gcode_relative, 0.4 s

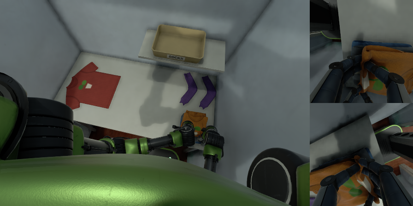R 290 -257 72, -2 7 -100, -93 36 4, 0, tips 0 -11 142, 12 2 146, -12 5 146. L 293 -154 72, -3 -12 -99, 100 -7 -2, 2, tips 0 15 143, 12 -4 146, -12 -4 147. Base. Camera 88 10 967, 39 7 -92, 19 -98 0

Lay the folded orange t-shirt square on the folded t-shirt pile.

T1 G91 G1 X-1.7 Y0.3 Z-0.2 A0.0 B0.2 C0.0 S0.0
T2 G91 G1 X-1.8 Y-0.3 Z-0.3 A0.0 B0.3 C0.0 S0.0
